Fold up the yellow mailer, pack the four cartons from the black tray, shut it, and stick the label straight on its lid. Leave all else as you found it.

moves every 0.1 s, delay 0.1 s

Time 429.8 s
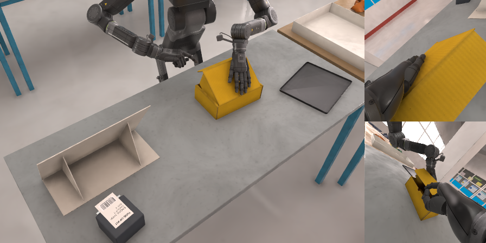C547 R502751568550587496586450493000t532578595i528610622m505540564r490538559l478538554e401716621 L556759555477597503476492597029t555396575i527357597m504347602r482355598l460377585e607729641

R501499500
R512498497499502498500 L501500501t500500499
R527497493499506495500 Lt500500499
R537497490499509493500 Lt501500499
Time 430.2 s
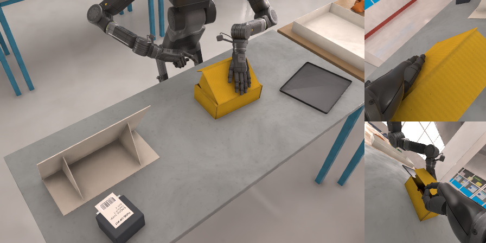C547 R503751567550586495586449492000t532578595i528610622m505540564r490538559l478538554e402717621 L556759555477597503476491597030t555396575i527357597m504347602r482355598l460377585e607729641

R538498490499509493500 Lt501500500
R530503491499506495500 Lt501500500
R518510492
R509515491500501499500 L500500500t501500501
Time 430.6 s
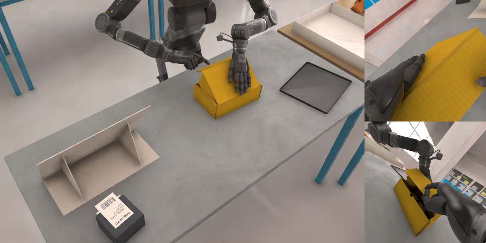C547 R517751562557581488580442484000t532578595i528610622m505540564r490538559l478538554e411727618 L556759555477597503477491597029t555396574i527357597m504347602r482355598l460377585e607729641

R508516490
R509514488i500499500
R510512486
R508508489
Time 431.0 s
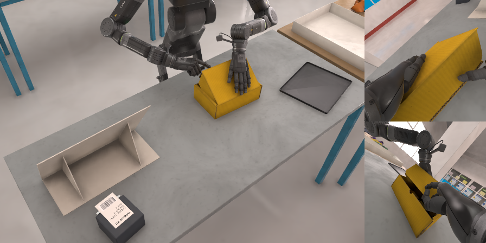C547 R521757558558581488579441484000t532578595i529612621m505540564r490538559l478538554e417731617 L556759555477597503477492597030t557397574i527357597m504347602r482355598l460377585e607729641

Ri499498501 Lt499500500
hold
Ri498499500
Ri498499500
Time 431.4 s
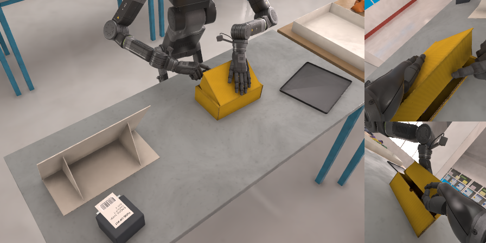C547 R523759555558581488579441484000t532578595i530610621m505540564r490538559l478538554e419733615 L556759555477597503476491597029t555396574i527357597m504347602r482355598l460377585e607729641

R501501499 Lt499499500
R500503496500498501500 L500502500498498499500
R500506494500497501500 L499504500496497497500t500499500
R499508496i498499501 L499508501493498495500t501500500
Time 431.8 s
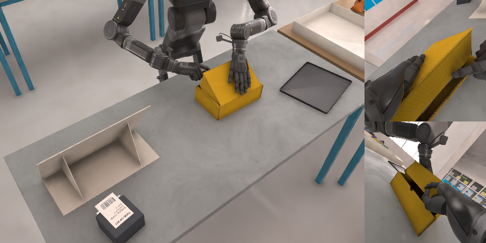C547 R522760555557581489580441485000t532578595i529609621m505540564r490538559l478538554e420733615 L556760555478598501475493597029t555396574i527357597m504347602r482355598l460377585e607730641

R499508500 L500510501491499494500
R499506503 L500510502492500494500t501501500
R499503504 L500508501493500495500
R498503504i498502499 L500508501494500495500t501500500
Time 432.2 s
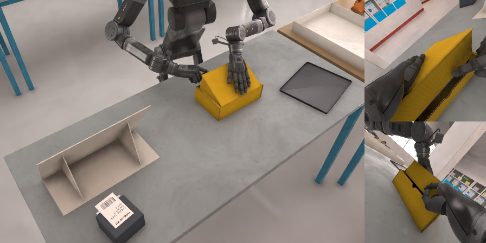C547 R522763555557581489580442486000t532578595i528607623m505540564r490538559l478538554e421734615 L556763555486598490473506596029t555396574i527357597m504347602r482355598l460377585e606732644

R498502503i499503499 L499507501494500496500t500500501
Ri499504499
Ri499504499 Lt500500501
Ri499503498 L502501501t502501500
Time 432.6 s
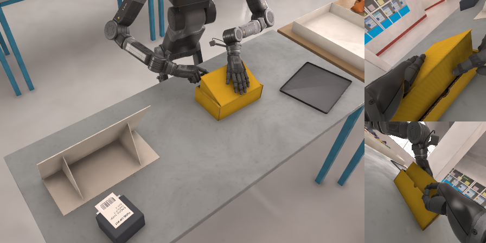C547 R521764556557581489580442486000t532578595i528608622m505540564r490538559l478538554e420734616 L556765555489598484474513596029t556396575i527357597m504347602r482355598l460377585e605734647

Ri499503498
Ri500503498
R494498508500499500500 Lt499499500
R483495519500498500500i500502499
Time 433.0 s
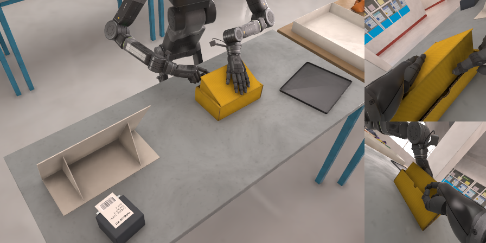C547 R521764556557581489580442486000t532578595i528609621m505540564r490538559l478538554e420734616 L556765555489598484474513596030t557397574i527357597m504347602r482355598l460377585e605734647

R472487522500496502500i500502500 L501505500496500497500t498499500
R465478517501494505500i500499501 L502510499492499494500t500500499
R463472510501492507500 L503514498489498491500t499500500
R465471506501492507500 L503515497487499491500t499500500
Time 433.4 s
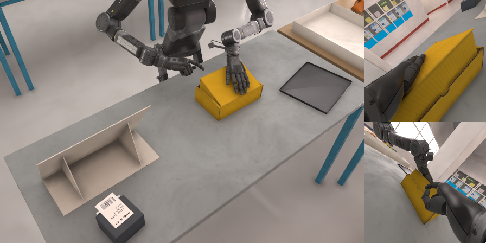C547 R509758564555584493583445491000t532578595i528611621m505540564r490538559l478538554e410727621 L557767554495597477474521594029t556396574i527357597m504347602r482355598l460377585e604735648

R475478504501494505500 L502515497487500491500e494508511
R489490502501497503500 L503515497487500491500t499499500e494507510
L504514496487500490500t498499500e492507509
L504514496487500490500t499500500e491507509
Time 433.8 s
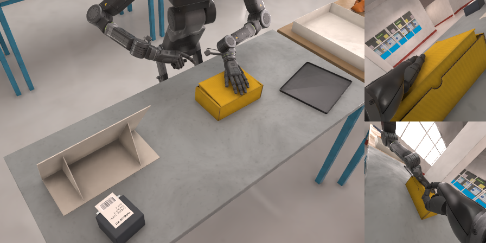C547 R500751565550587498587450497000t532578595i528610621m505540564r490538559l478538554e402716619 L558773552507591460477540589029t555396574i527357597m504347602r482355598l460377585e602738653

R502499500 L503510497491500493500t500500501
L502505499
L501502500499500499500
Lt501501500
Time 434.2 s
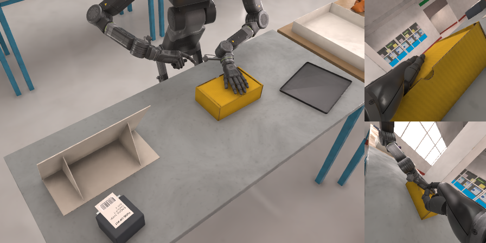C547 R500751565550587498587450497000t532578595i528610621m505540564r490538559l478538554e402716619 L559775551513586451481551584029t555396574i527357597m504347602r482355598l460377585e600740655

hold
hold
Lt500500501
R501500499 Lt501500500
R501500498
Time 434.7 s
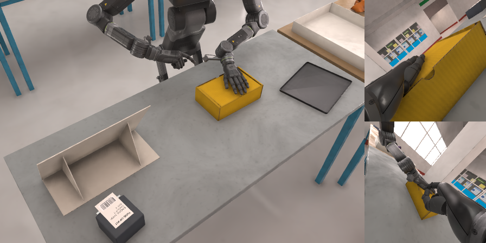C547 R500751565549587498587450497000t532578595i528610621m505540564r490538559l478538554e402716619 L559775551513586451480551584029t554396574i527357597m504347602r482355598l460377585e600740655

Lt502501500
hold
hold
L501488500
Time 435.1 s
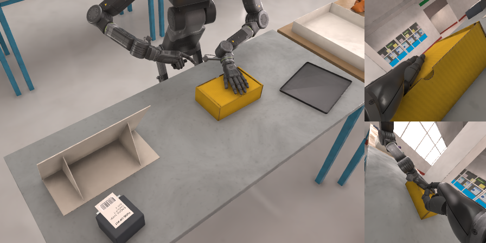C547 R500751565550587498587450497000t532578595i528610621m505540564r490538559l478538554e402716618 L559775551513586451480551584029t555396575i527357597m504347602r482355598l460377585e600740655

L501473500
L501463499
L501463500t499499500e508494492
L501463500e508493490
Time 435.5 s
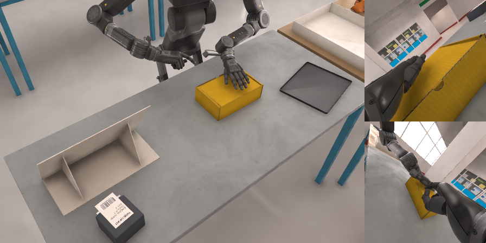C547 R500751565550587498587450497000t532578595i528610621m505540564r490538559l478538554e402716618 L559767551514586451481551584030t556397575i527357597m504347602r482355598l460377585e601739655

L501465500
L501476500
hold
hold
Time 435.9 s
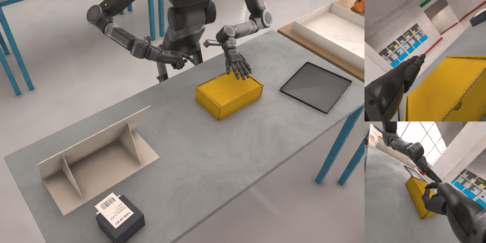C547 R500751565550587498587450497000t532578595i528610621m505540564r490538559l478538554e402716618 L559754551514586451481551584029t555396575i527357597m504347602r482355598l460377585e603737651

hold
hold
hold
L501500499
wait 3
Lt503502501i499501502m500501502
Lt517516509i496509510m499519515r500509508l500502502
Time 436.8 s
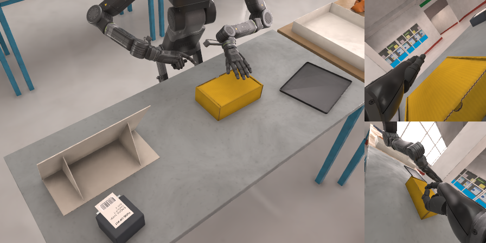C547 R500751565550587498587450497000t532578595i528610621m505540564r490538559l478538554e402716618 L559754550514586451481551584029t555396575i527357597m504347602r482355598l460377585e603737651

Lt522543527i491523520m499572521r502546523l502519514
Lt504571541i491530521m501601488r506589505l511562514
Lt463587541i493528516m503580458r507587464l518578484
Lt441574522m502535458r505552450l513556461
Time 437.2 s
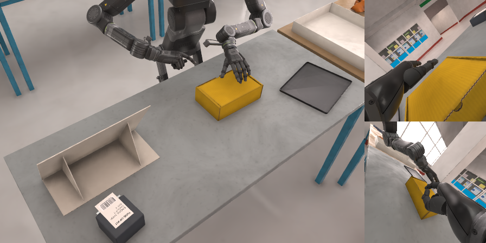C547 R500751565550587498587450497000t532578595i528610621m505540564r490538559l478538554e402716618 L559754550514586451481551584022t577437601i518378616m504422621r485408620l465405602e603737651

Lt453542506i499507503m501507480l511519463
Lt471528496m500502493
Lt481524493m500500495r500500494l501500495
L505507500t485525492l501500498
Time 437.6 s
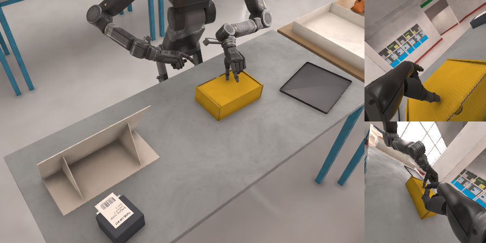C547 R500751565550587498587450497000t532578595i528610621m505540564r490538559l478538554e402716618 L558752550513586450480552583056t526497627i515394624m506457578r490460571l478461562e603737650

L505505498499502497500t484524491
L505500493496505493500t485523491
L505494488492508489500t486520491
L505485482488511485500
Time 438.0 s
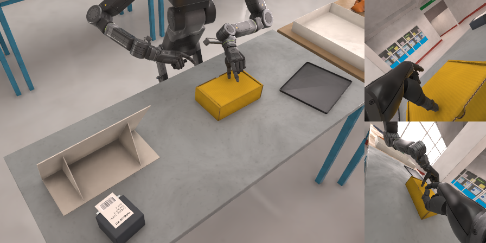C547 R500751565550587498587450497000t532578595i528610621m505540564r490538559l478538554e402716618 L558750548514584448484554583074t514514622i515394624m506456574r490460567l479461560e604736650

L502475477485515481500t497505497
L498468475483519477500t507494503
L495467476483522473500t509490505e522476485
L494467478483524469500e525472484
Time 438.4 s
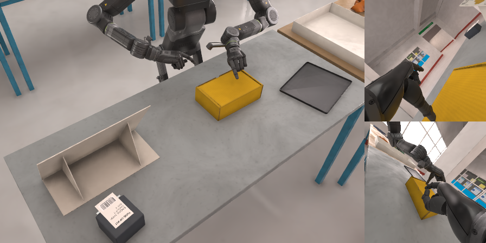C547 R500751565549587498587450497000t532578595i528610621m505540564r490538559l478538554e402716618 L559741539521568430515569571082t507523618i515394624m506456574r490460567l479461560e610731646

L494470482483525465500e525470485
L494476486484526462500t502498501e524468487
L496483490486527458500e524465488
L501493494489526456500e523464490
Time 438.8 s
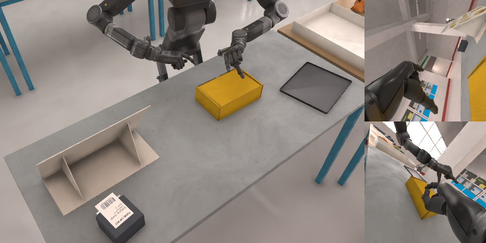C547 R500751565550587498587450497000t532578595i528610621m505540564r490538559l478538554e402716618 L556728530519537409568562539073t515513622i515394624m506456574r490460567l479461560e619719640

L509502497492525454500e523463493
L519509499495523454500e521463495
L529514501498521455500e519463497
L538516502501518457500e517465499
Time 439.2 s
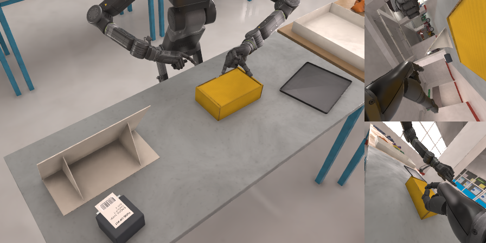C547 R500751565550587498587450496000t532578595i528610621m505540564r490538559l478538554e402716618 L558727528502517402600508503072t516513623i515394624m506456574r490460567l479461560e628704636

L546516503503514459500e514468500
L551514504504512462500e513469502
L552510505505509467500e511470502
L548507505506506472500e508476502
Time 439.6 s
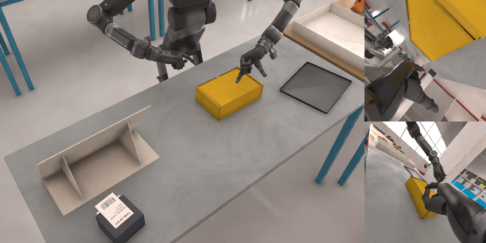C547 R500751565550587498587450497000t532578595i528610621m505540564r490538559l478538554e402716618 L575734529491521403586452482072t516513623i515394624m506456574r490460567l479461560e635691636

L541504505505504478500
L532502504504502484500
L522501503503501490500
L510499502502500495500
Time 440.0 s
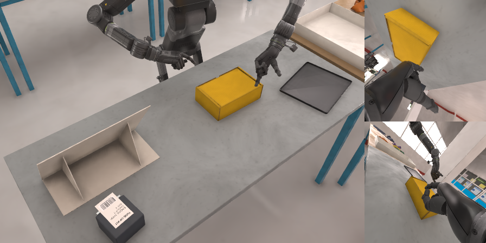C547 R500751565549587498587450497000t532578595i528610621m505540564r490538559l478538554e402716618 L592737531493530405564428473072t516513623i515394624m506456574r490460567l479461560e638683638

hold
hold
hold
hold
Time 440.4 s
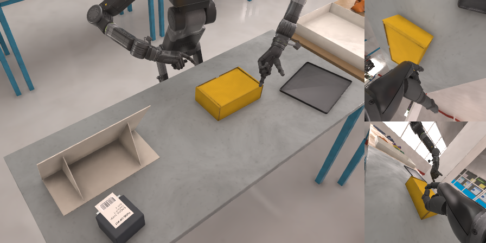C547 R500751565549587498587450497000t532578595i528610621m505540564r490538559l478538554e402716618 L595737531494532405560425472072t516513623i515394624m506456574r490460567l479461560e638682638

hold
L499498501
hold
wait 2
B501498499
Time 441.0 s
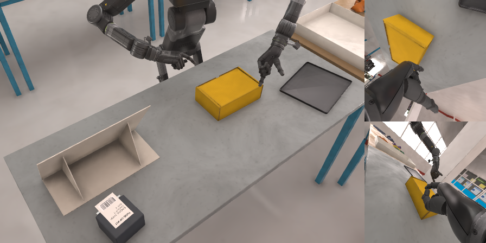C547 R500751565549587498587450497000t532578595i528610621m505540564r490538559l478538554e402716618 L595737531494532405560425472072t516513623i515394624m506456574r490460567l479461560e638681638

B504494498
B508487495
B511480492
B514474490
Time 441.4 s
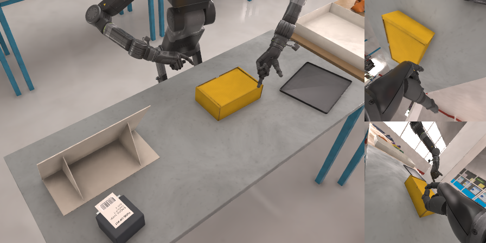C547 R497751562549587497587451496000t532578595i528610621m505540564r490538559l478538554e400716617 L591737527493531405560426471072t516513623i515394624m506456574r490460567l479461560e636681634

B518468488
B522461486
B524456484
B526452482
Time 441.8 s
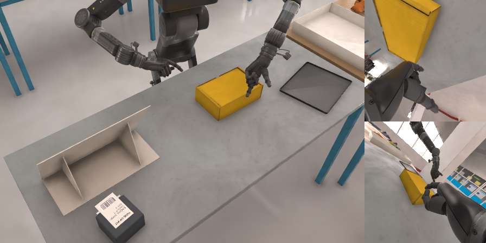C547 R483751549549587495587451492000t532578595i528610621m505540564r490538559l478538554e389716608 L576737511490531406559425469072t516513623i515394624m506456574r490460567l479461560e626681617

B529448481
B531445479
B531443478
B532440478
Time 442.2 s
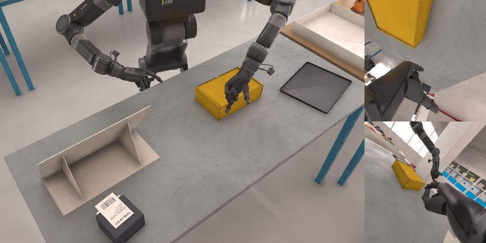C547 R460751530549587492586451487000t532578595i528610621m505540564r490538559l478538554e371716596 L550737486484531406557426465072t516513623i515394624m506456574r490460567l479461560e608681591

B534438478
B535436476
B534437476
B533438477
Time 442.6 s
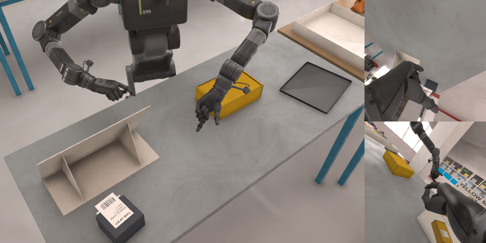C547 R432751509548587489585451481000t532578595i528610621m505540564r490538559l478538554e348716582 L519737459477532408554426461072t516513623i515394624m506456574r490460567l479461560e584681560

B533440478
B532442478
B530446479
B528449481
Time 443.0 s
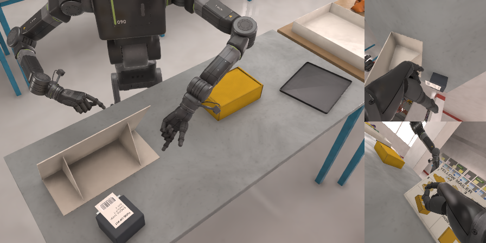C547 R404751492548587486583450475000t532578595i528610621m505540564r490538559l478538554e325716570 L487737436471532410551425457072t516513623i515394624m506456574r490460567l479461560e558681532

B526453483
B523457484
B520463486
B518468488
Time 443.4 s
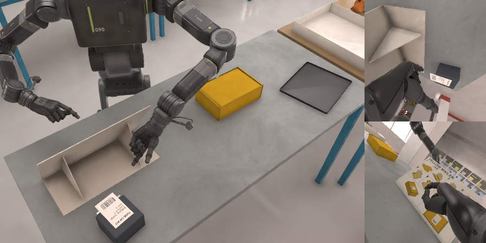C547 R381751480547587483582450471000t532578595i528610621m505540564r490538559l478538554e306716561 L462737420467532411549425455072t516513623i515394624m506456574r490460567l479461560e537681511

B515475491
B511481493
B507487495
B503494497
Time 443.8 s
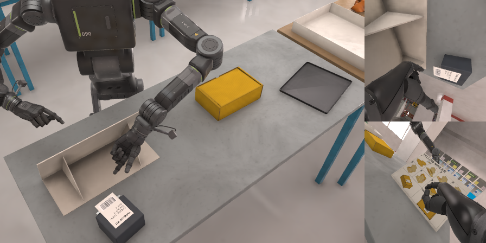C547 R370751474546587482581450469000t532578595i528610621m505540564r490538559l478538554e295716557 L448737412464532412548425454072t516513623i515394624m506456574r490460567l479461560e525681500

hold
hold
hold
hold
